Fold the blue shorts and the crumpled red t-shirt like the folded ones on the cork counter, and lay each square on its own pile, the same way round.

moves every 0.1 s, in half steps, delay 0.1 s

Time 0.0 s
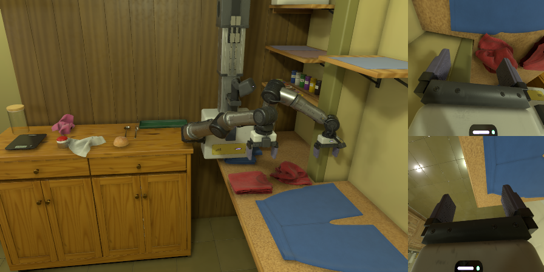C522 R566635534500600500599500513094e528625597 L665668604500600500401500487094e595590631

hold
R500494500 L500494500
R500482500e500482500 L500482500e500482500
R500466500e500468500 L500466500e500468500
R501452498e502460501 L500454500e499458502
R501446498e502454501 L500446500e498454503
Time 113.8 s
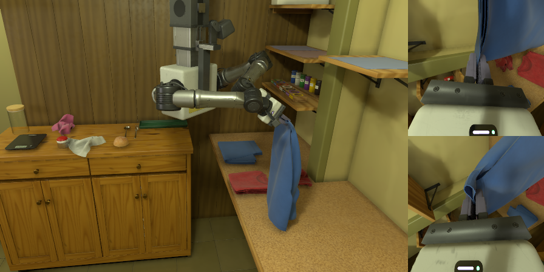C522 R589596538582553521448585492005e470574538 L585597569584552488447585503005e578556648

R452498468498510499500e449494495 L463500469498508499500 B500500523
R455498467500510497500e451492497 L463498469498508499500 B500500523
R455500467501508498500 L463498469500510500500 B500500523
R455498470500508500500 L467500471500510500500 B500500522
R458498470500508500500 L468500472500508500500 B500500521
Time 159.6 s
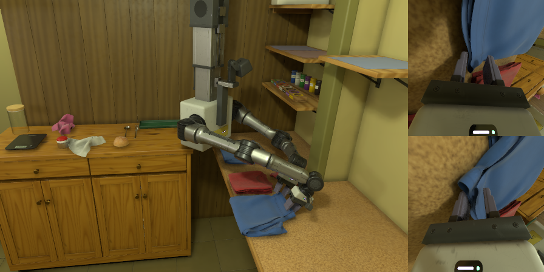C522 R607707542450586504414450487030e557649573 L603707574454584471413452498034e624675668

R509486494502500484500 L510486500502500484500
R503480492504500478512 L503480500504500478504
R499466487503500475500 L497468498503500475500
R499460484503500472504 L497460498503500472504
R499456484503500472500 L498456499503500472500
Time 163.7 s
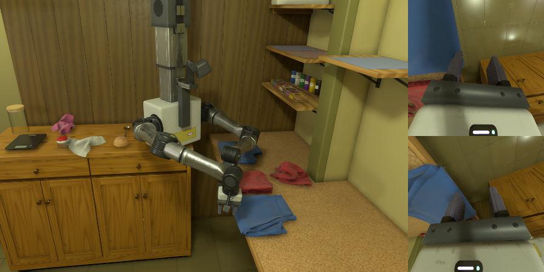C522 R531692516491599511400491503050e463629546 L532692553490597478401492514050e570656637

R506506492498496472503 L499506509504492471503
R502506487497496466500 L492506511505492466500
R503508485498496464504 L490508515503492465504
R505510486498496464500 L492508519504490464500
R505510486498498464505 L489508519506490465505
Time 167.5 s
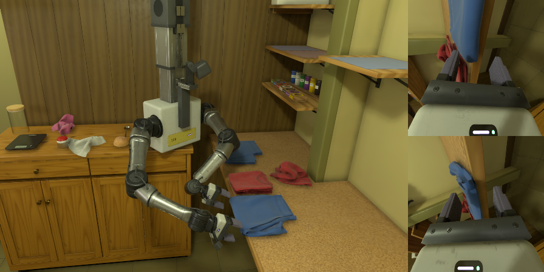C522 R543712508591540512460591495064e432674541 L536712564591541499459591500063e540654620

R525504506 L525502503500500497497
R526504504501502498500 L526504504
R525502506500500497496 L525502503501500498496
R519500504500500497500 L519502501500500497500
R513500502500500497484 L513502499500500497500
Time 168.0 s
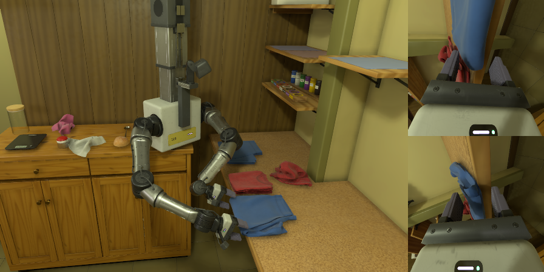C522 R550712510592538512462592495058e438676543 L543713565592538499462592501063e543653621

L507500500
R503498500500500500477 L504496501500500500468
hold
R502496501 L500496500
R500498500500500500490 L500498500500500500460
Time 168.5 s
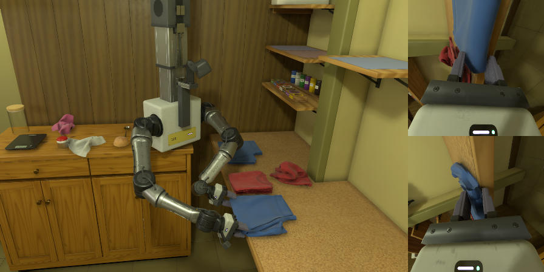C522 R551712510592538512463593495026e440676543 L544712565593538499462593500036e544653622

R500500500500500500490
R500500500500500500491
R500500500500500500492
R500500500500500500492
R500500500500500500492
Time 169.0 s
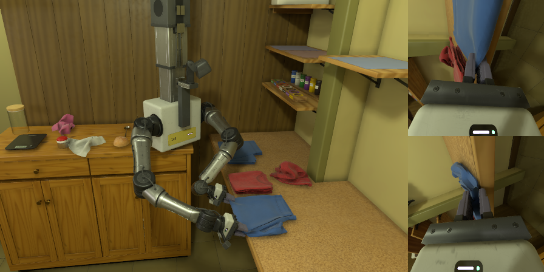C522 R551712510592538512463593495016e440676543 L544712565593537499463593500008e544653622

hold
R500500500500500500494
R500500500500500500494
R500500500500500500494
hold
R500500500500500500495
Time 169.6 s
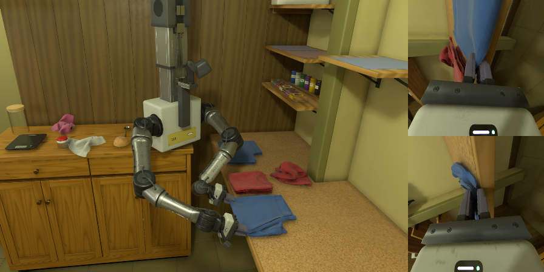C522 R552712510592538512463593495009e440676543 L544712565593537499463593500008e544653622

R500500500500500500495
R498500499500500500495
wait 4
R500498500 L499498502
R500494500 L499494502
R500486500e498484499 L500486500e498484499
R500478500e498474499 L500478500e496476499
R500470500e500468500 L498470499e496470499
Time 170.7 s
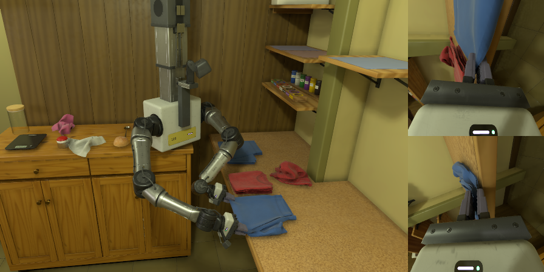C522 R552710510592537512463593495009e439675543 L544710566593537499463593500008e545651622

R498466499e500464500 L498466499e498466499
R498458499e498458499 L498458499e500460500
R498452499e497456498 L500452500e502456501
R500450500e497454498 L500450500e502454501
R500454500e498456499 L500454500e500458500
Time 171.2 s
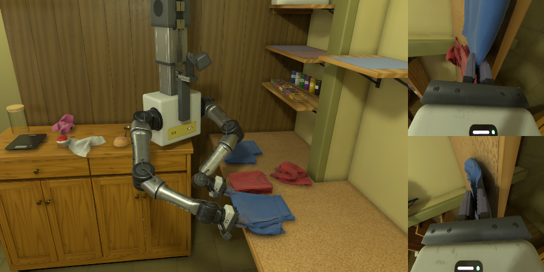C522 R551700510592538512463593495009e439664543 L544700565593538499462593500008e545641622

R498460499e500460500 L500460500e498460499
R498462499e500460500 L500462500e498460499
R500460500e500460500 L500460500e498460499
R500458500e500460500 L500458500e500460500
R500460500e500460500 L500460500e498462499
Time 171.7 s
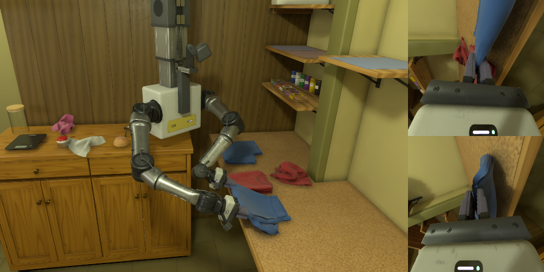C522 R551688510592538512463593495009e439653542 L544688565593538499462593500008e545630622

R498460499e500460500 L500460500e498460499
R498456499e500458500 L500456500e498458499
R500454500e500456500 L500454500e500456500
R500456500e500456500 L500458500e498458499
R500458500e500456500 L500458500e498458499
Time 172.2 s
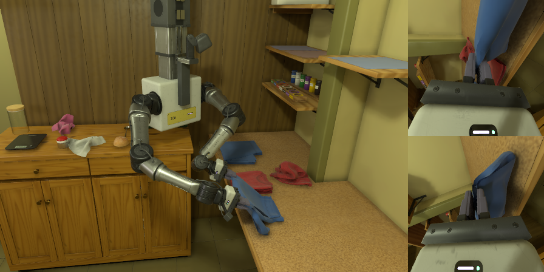C522 R551677510592538512463593495009e439641542 L544677565593538499462593500008e545618622

R501458498e500458500 L498458499e498458499
R501458498e500460500 L500458500e500460500
R500460500e500462500 L500460500e500462500
R500462500e500462500 L500462500e498462499
R500462500e500462500 L500462500e498462499
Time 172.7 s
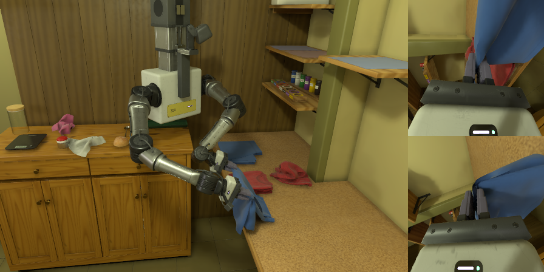C522 R551665510592538512463593495009e439630542 L544666565593538499462593500008e545607622

R500460500e500460500 L500460500e500462500
R500458500e500458500 L500458500e500460500
R498456499e500458500 L500456500e498458499
R498456499e500456500 L500454500e498456499
R501454498e500454500 L501454498e498454499
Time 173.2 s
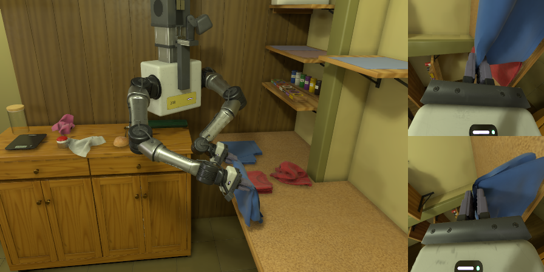C522 R551654510592538512463593495009e439619542 L544655565593538499462593500008e545596622

R501454498e500456500 L500456500e500456500
R500458500e500458500 L500458500e500458500
R500458500e500458500 L500458500e500458500
R500458500e500460500 L500458500e500458500
R500458500e500460500 L500458500e500460500
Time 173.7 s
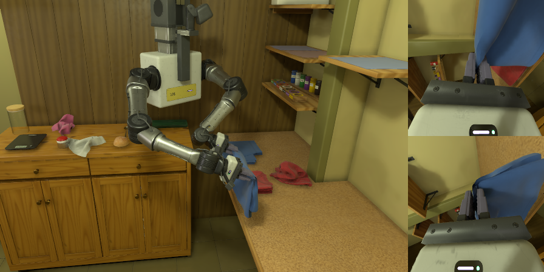C522 R551643510592538512463593495009e439607542 L544643565593538499462593500008e545584622

R500460500e500458500 L500458500e498458499
R500458500e500460500 L500458500e498458499
R501458498e500460500 L500458500e500460500
R500462500e500462500 L500462500e500464500
R500468500e502466501 L500468500e497466500
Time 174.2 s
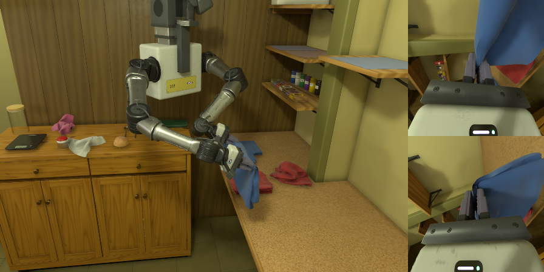C522 R551631510592538512463593495009e439596542 L544632565593538499462593500008e545573622

R500476500e502472504 L500476500e496472499
R500484500e503482502 L500484500e496482499
R500490500 L500490500
L500496500
hold
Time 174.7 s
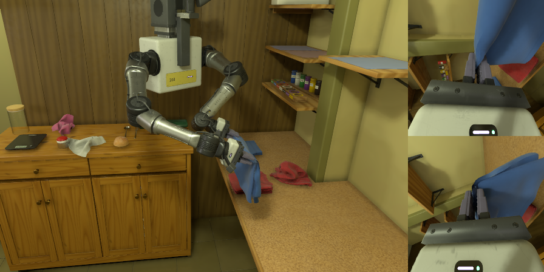C522 R551626510592538512463593495009e439590543 L544626565593538499462593500008e544567621

hold
hold
hold
hold
hold
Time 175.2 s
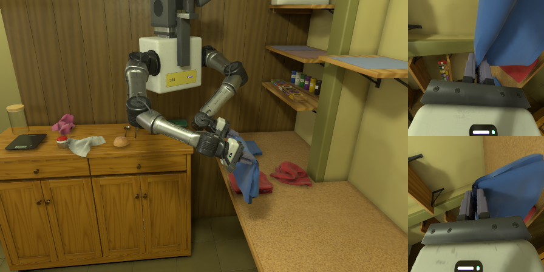C522 R551626510592538512463593495009e439590543 L544626565593538499462593500008e544567621

B497496500
B489485500
B481472500
B475463500
B474463500
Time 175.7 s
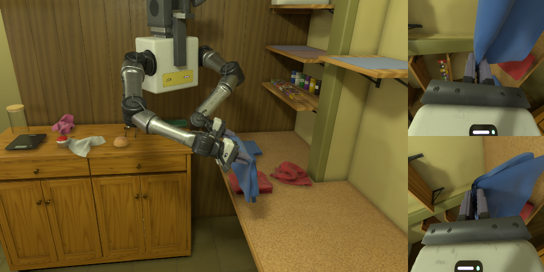C522 R544626509592538512463593495009e432590542 L537626565593538499462593500008e537567621

B479471500
B489484500
hold
hold
hold
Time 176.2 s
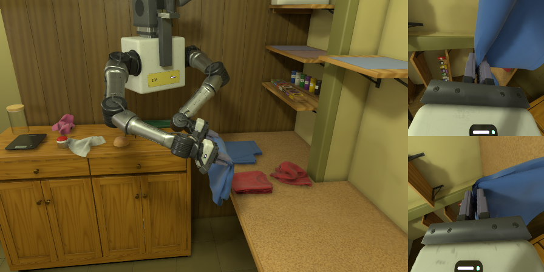C522 R528626507592538512463593495009e416590540 L521626562593538499462593500008e521567618

hold
hold
hold
R500500500 L500500500
hold
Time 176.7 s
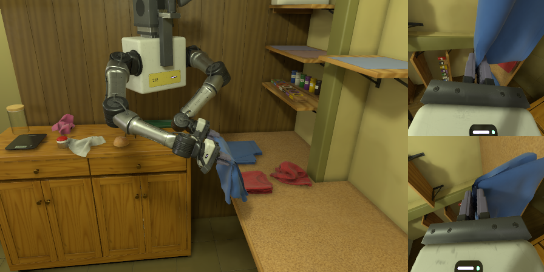C522 R529626507592538512463593495009e417590540 L522626562593538499462593500008e522567619

hold
hold
hold
hold
hold
